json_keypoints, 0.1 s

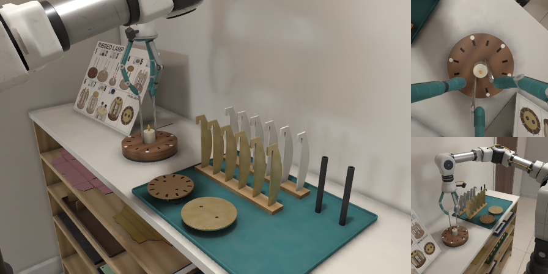R 515 151 195, 0 1 -100, -21 98 0, 42, tips 0 -28 199, 24 14 199, -24 14 199. Base. Camera 59 -778 478, 54 75 -39, 81 -58 -1
{"arm": {"points": [514.9, 150.6, 315.4, 521.9, 120.7, 195.3, 509.1, 181.9, 195.5], "thumb": [0.0, -27.7, 199.4], "index": [24.0, 13.7, 199.2], "middle": [-23.9, 13.7, 199.4]}, "base": [0.0, 0.0, 0.000]}

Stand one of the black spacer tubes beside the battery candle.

{"arm": {"points": [519.7, 135.7, 336.5, 527.0, 105.4, 216.5, 512.1, 166.0, 216.5], "thumb": [0.0, -27.7, 199.3], "index": [24.4, 14.0, 199.2], "middle": [-23.7, 13.5, 199.4]}, "base": [0.0, -0.1, 0.000]}
